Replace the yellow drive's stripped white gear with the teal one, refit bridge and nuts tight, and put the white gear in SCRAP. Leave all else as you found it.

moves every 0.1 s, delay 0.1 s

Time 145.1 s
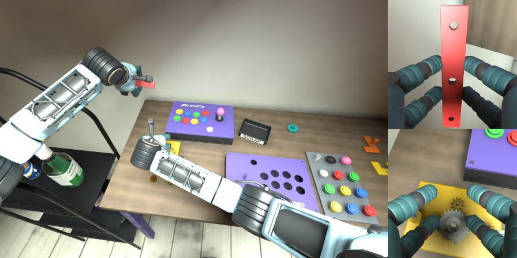C551 R465645353495570571600500508028t519478631i519522631m481522631r481478631e535606276 L448601384501571570488570429016t519516630i519484631m481484630r481516631e407575282 E493550

hold
R502505499501501501500
R502511499
R502516499500501501500
R502517499500501501500
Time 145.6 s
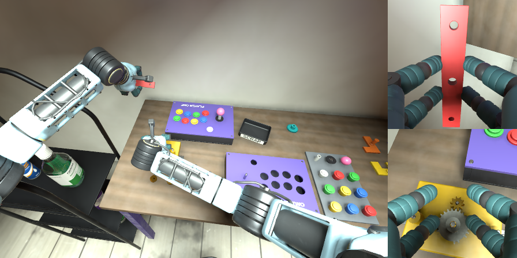C551 R465647353495570571600501507028t519478631i519522631m481522631r481478631e535607275 L448601384501571570488570429016t519516630i519484631m481484630r481516631e407575282 E493550

R501515499e498498502
R501512499e500497504
R501509500
R502507499t500505500i500494500m500495500r500506500
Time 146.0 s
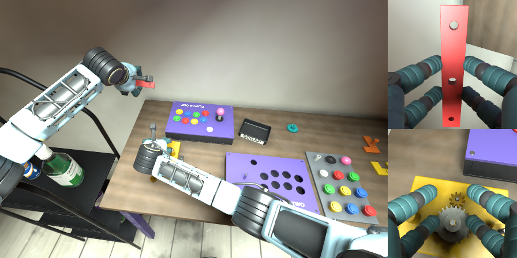C551 R465652353495570571600501506028t519478631i519522631m481522631r481478631e535606276 L448601384501571570488570429016t519516630i519484631m481484630r481516631e407575282 E493550

R501504499500499499500
R501502499t500505500i500494500m500495500r500506500
Rt500504499i500494498m500494498r500506498
R501500499500499499500t500514495i500480491m500480492r500521491
